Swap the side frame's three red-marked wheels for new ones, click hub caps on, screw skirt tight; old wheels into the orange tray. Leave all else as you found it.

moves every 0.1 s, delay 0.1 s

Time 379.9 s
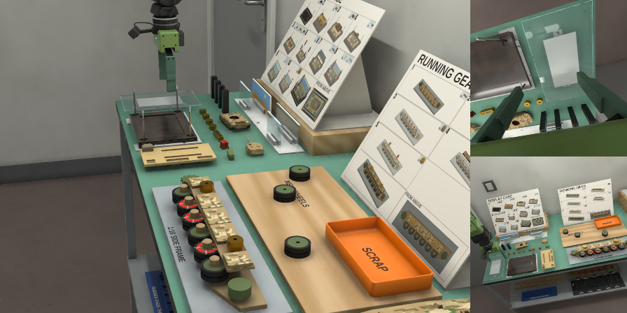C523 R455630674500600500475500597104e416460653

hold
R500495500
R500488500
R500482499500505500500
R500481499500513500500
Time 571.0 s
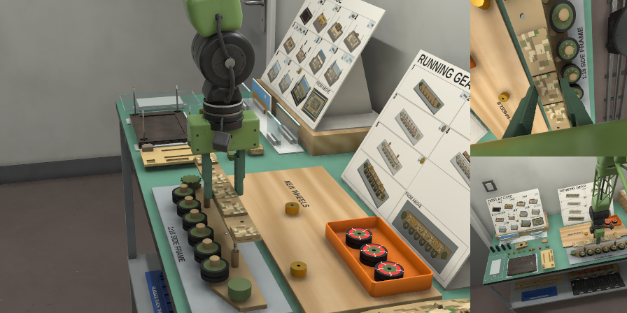C523 R491631502500600500403500477042e458458494

R497507493
R499505498
hold
hold
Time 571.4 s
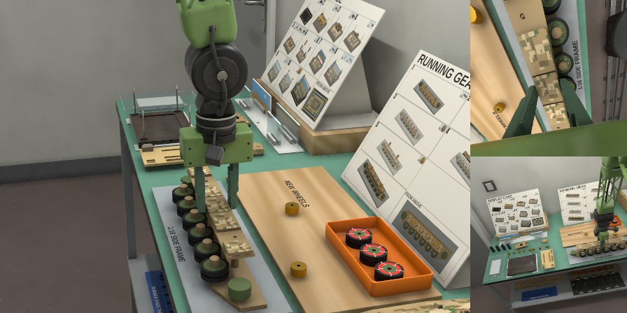C523 R489634499500600500403500477042e459459493

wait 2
R500500500
R500501500
R500503500
R500504500
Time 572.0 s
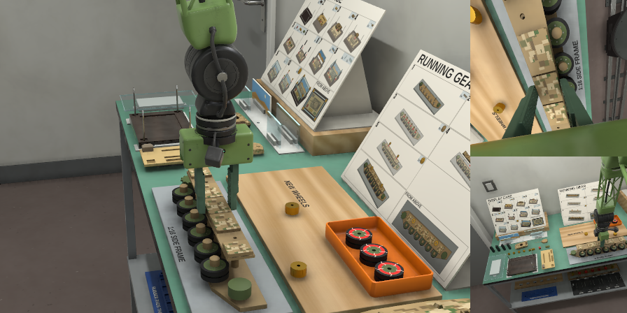C523 R490634499500600500403500477042e459460493

R500504500
R500504500
R500504500
R500504500
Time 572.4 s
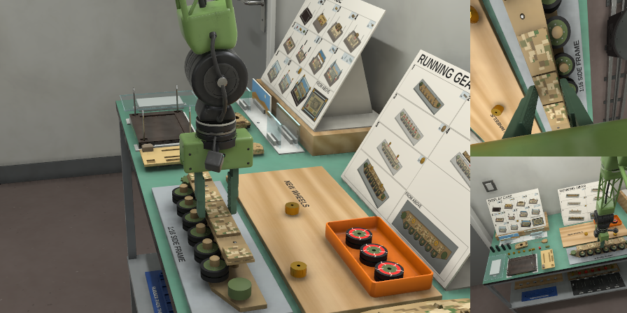C523 R490637499500600500403500477042e460462493

R500504500
R500505500
R500505500
R500503500
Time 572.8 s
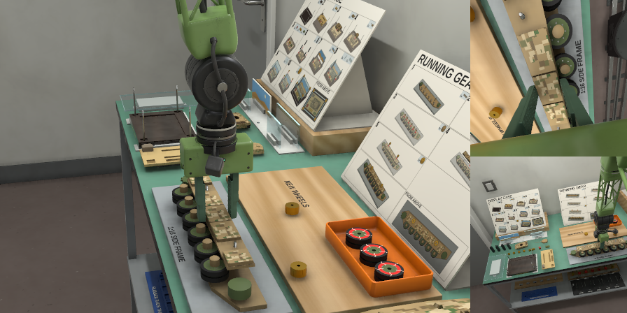C523 R490639499500600500403500477042e461464493

hold
hold
R500500500
hold
hold
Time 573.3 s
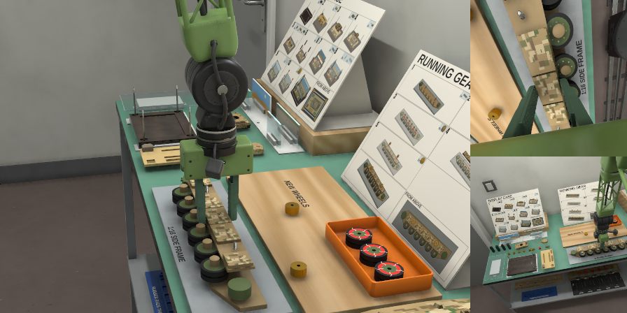C523 R490639499500600500403500477042e461464493

hold
R500500500500500500510
R500500500500500500508
hold
hold
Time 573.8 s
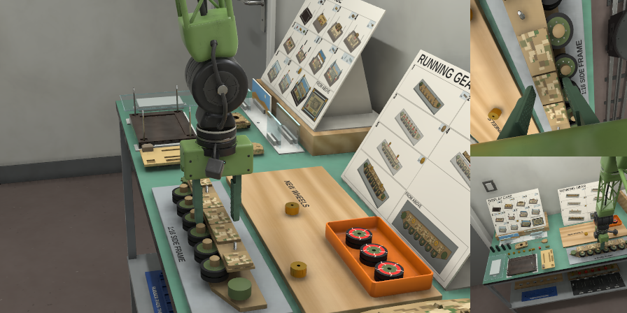C523 R490639499500600500403500477050e461464493

R500497500
R500490500
R503485496500498500500
R512486489500494500500
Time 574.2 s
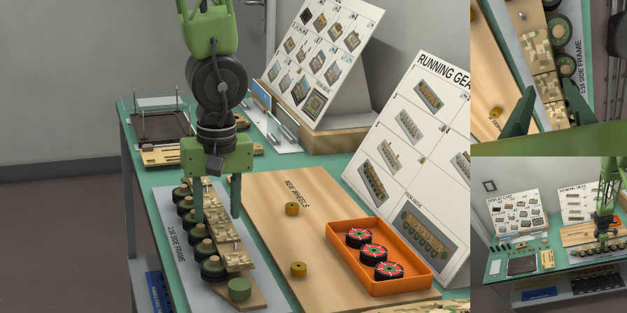C523 R490636499500600500403500476050e460460492

R522490481500490500500
R530494472500486501500
R537497466500484500500
R539500464500484500500
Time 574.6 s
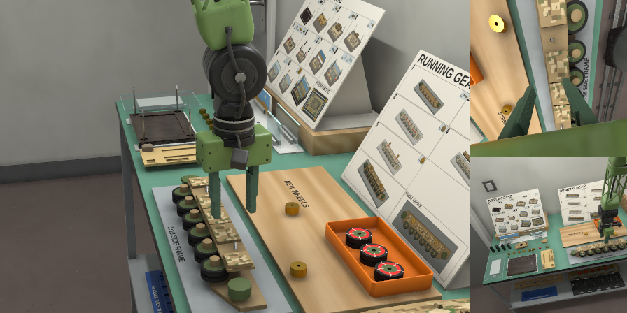C523 R501632489499600500409499460050e462461482

R538502465500484500500
R537506467500484499500
R531512472500486499500
R520517482500489499500
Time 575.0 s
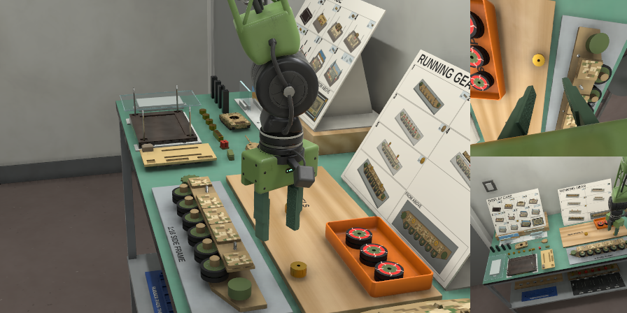C523 R517634473500600500421500439050e466468470

R510518491499493500500
R504512497499496500500
R501507499500498499500
hold
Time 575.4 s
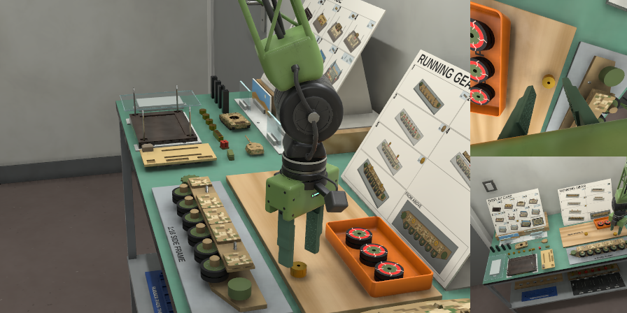C523 R521640470499600500428499431050e468474468

R500501500
R500500501500500500500
hold
R500501500500500500484
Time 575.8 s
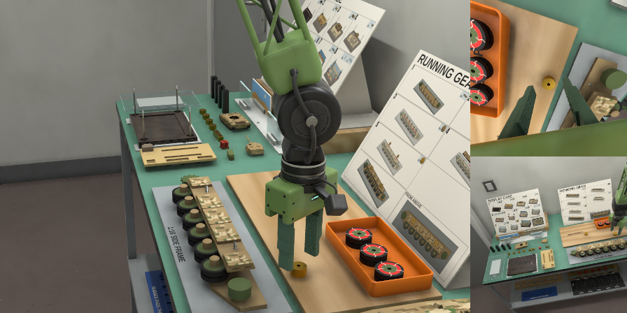C523 R521641470500600500428500431050e468474468

R500505500
R500509500
R500511500
R500509500
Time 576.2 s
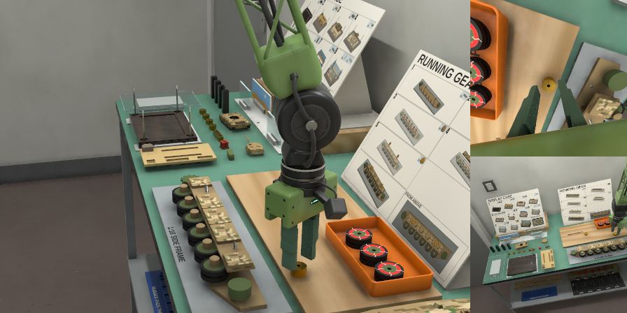C523 R521643470500600500428500431034e470477468

R500506500
R500504500
hold
hold
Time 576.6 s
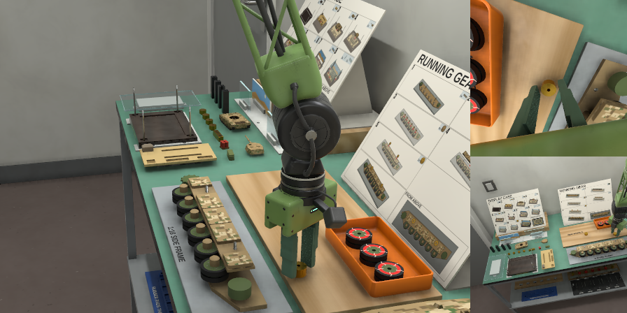C523 R521646470500600500428500431034e470479468

hold
R500500500500500500466
hold
hold
hold
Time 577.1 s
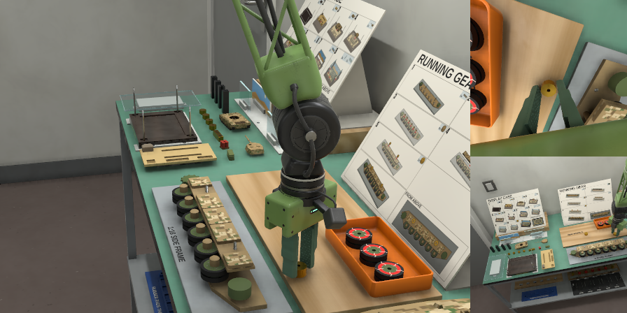C523 R521646470500600500428500431024e470479468

hold
hold
R500497500
R500489500
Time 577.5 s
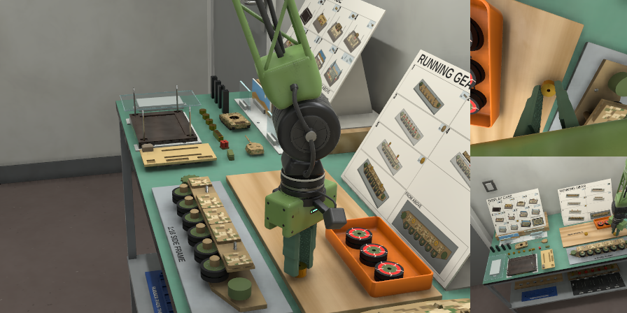C523 R521646470500600500428500431023e470478469

R499479500500498500500
R495469501500494500500
R488466502500490500500
R476472504500487501500
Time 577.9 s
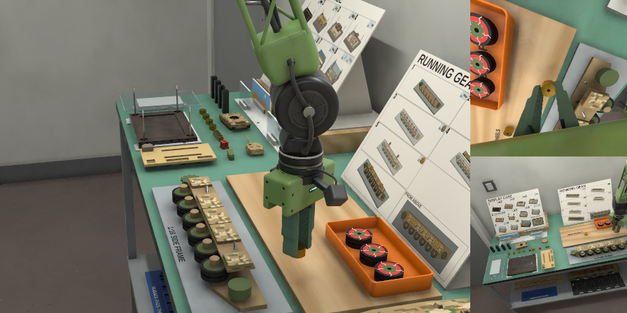C523 R519634470501600500434500425023e465467469

R466482506500486501500
R460493507500486500500
R460501506500486500500
R469506505500489501500
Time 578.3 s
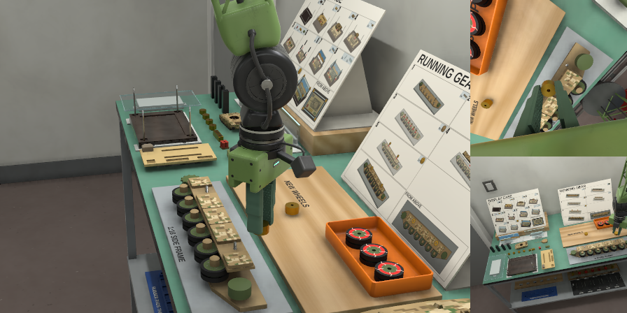C523 R502629473501600500452500412023e461458471

R481508503500493501500
R491508501500496500500
R497506500
hold
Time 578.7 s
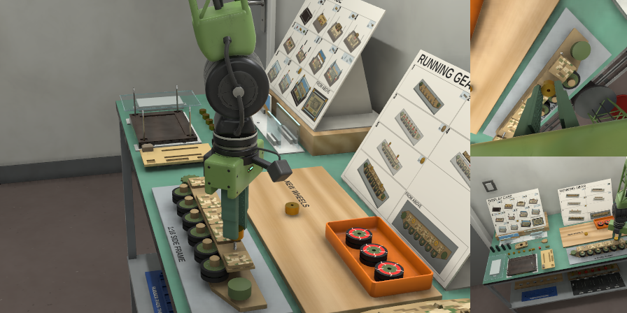C523 R497633474500600500458500409023e461459472

hold
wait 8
R500501500
R500503500
R500505500
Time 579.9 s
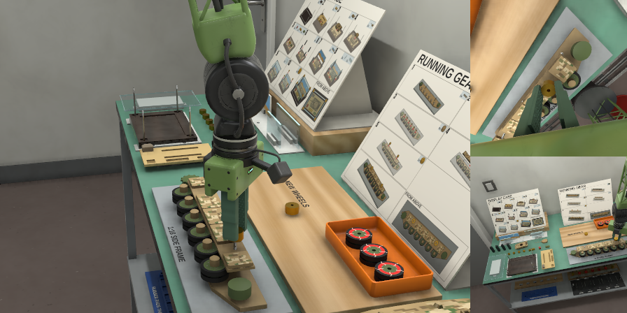C523 R497633474500600500458500409023e462460472

R500505500
R500505500
R500505500
R500504500
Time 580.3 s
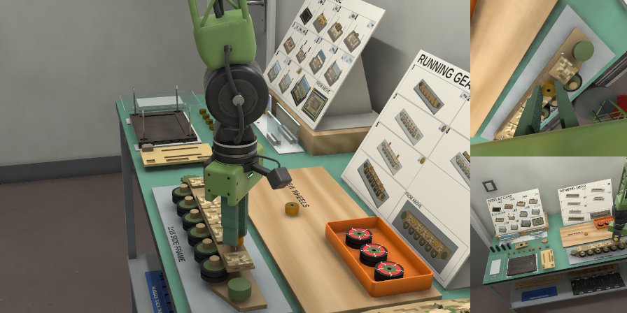C523 R497635474500600500458500409023e462461472

hold
R500501500
hold
hold
R500501500500517500500
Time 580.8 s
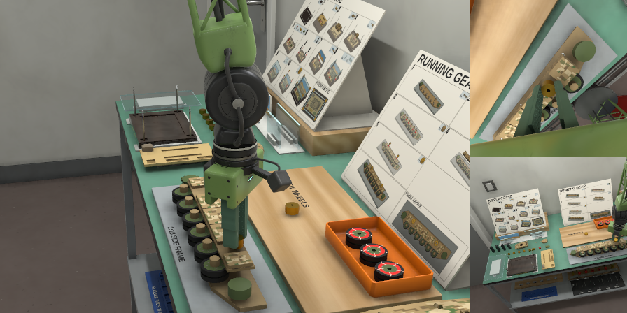C523 R497636474500600500458500409022e463462472

R500500500500534500500
R500500501500540500500
R500500501500540500500
R500500501501540500500
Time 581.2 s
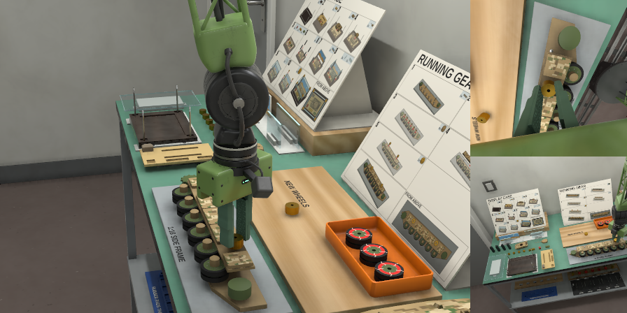C523 R497636474500600500416500446022e463462472

R500500500501540500500
R500500500500540500500
R501500500500540500500
R501500501500541500500
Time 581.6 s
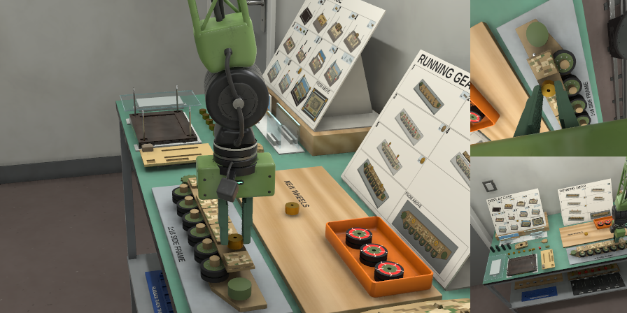C523 R497636474500600500400500504022e463462472

R501500501500541500500
R501500501501540500500
R501500500501540500500
R501500500500540500500
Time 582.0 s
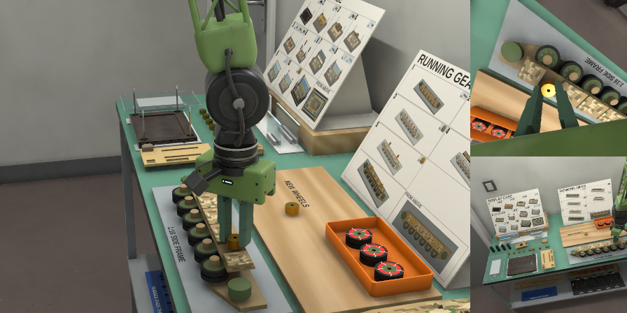C523 R497636474500600500422500562022e463462472

R501500500500540500500
R501500500501540500500
R501500500500540500500
R501500500500540500500
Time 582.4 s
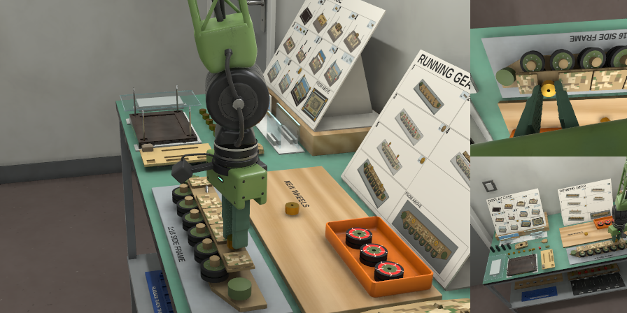C523 R497636474500600500472500596022e463462472

R501500500500540500500
R501500500500540500500
R501500500500540499500
R501500499500540499500
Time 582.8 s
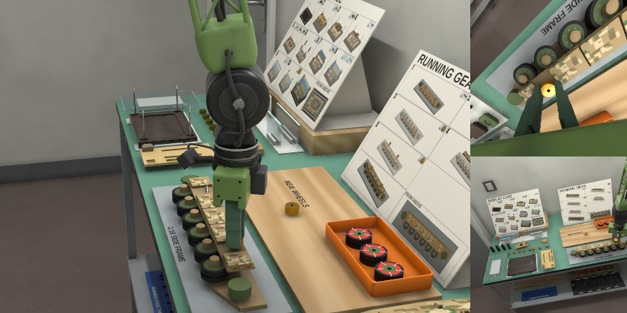C523 R497636474500600500533500594022e463462472

R501500500500540500500
R501500499500540500500
R501500499500540500500
R501500499500540500500
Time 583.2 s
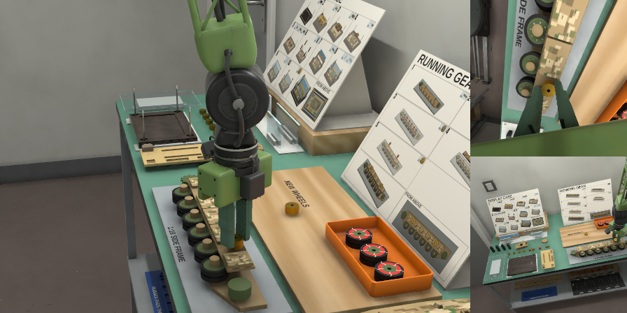C523 R497636474500600500582500558022e463462472

R501500499500540499500
R500500499500540500500
R500500499500540500500
R500500499499540500500
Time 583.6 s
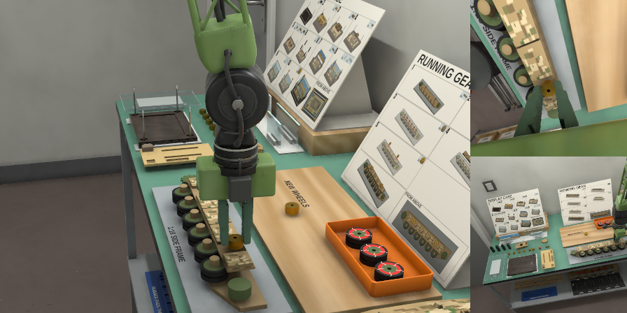C523 R497636474500600500600500500022e463462472

R500500499500541500500
R500500500500541500500
R500500499499540500500
R500500499500540500500
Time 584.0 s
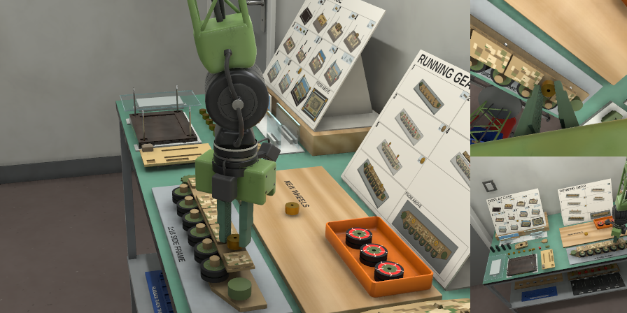C523 R497636474500600500581500441022e463462472

R500500500500540500500
R500500500499540500500
R500500500500537500500
R500500500500523500500
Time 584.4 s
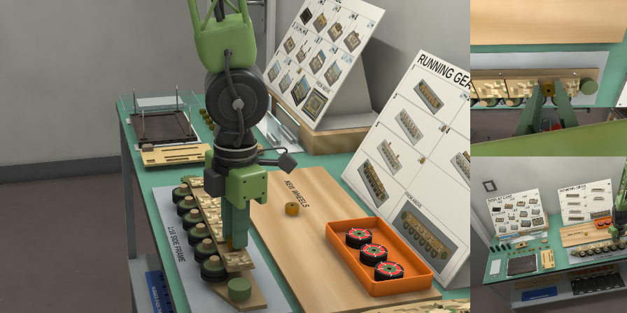C523 R497636474500600500533500406022e463462472

hold
hold
hold
R500501500500492500512
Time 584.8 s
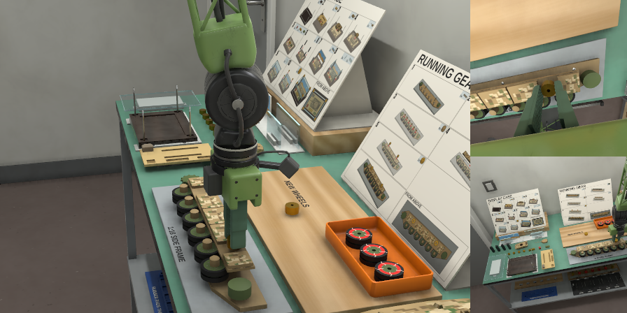C523 R497636474500600500527500404022e463462472

R501500500500483500500
R501500500500473500500
R500500500500465500500
R500500500500462500500
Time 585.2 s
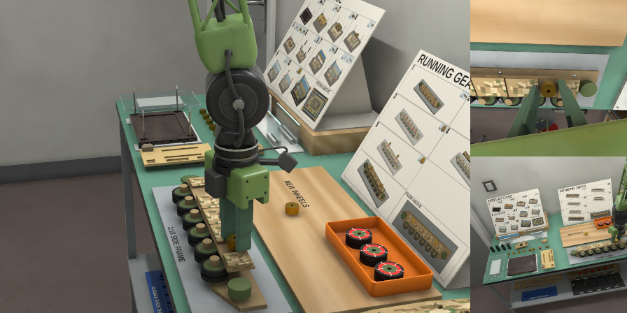C523 R497636474500600500562500421035e463462472

R500500500500461500500
R500500500500461500500
R500500500500461500500
R500500500500461500500
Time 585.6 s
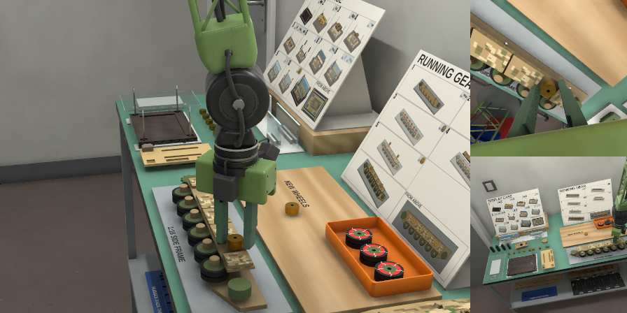C523 R497636474500600500595500470035e463462472

R500500500500461500500
R500500500500462500500
R500500500500462500500
R500500500500461500500
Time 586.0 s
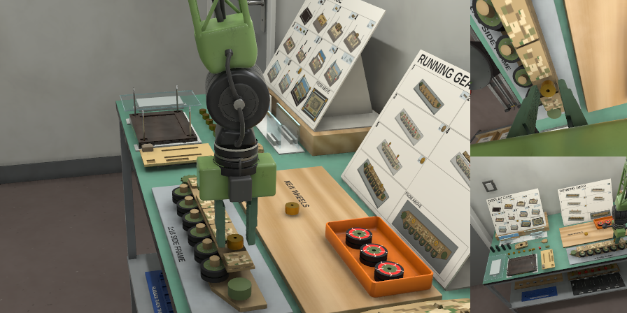C523 R497636474500600500596500529035e463462472

R500500500500461500500
R500500500500461500500
R500500500500461500500
R500500500500461500500
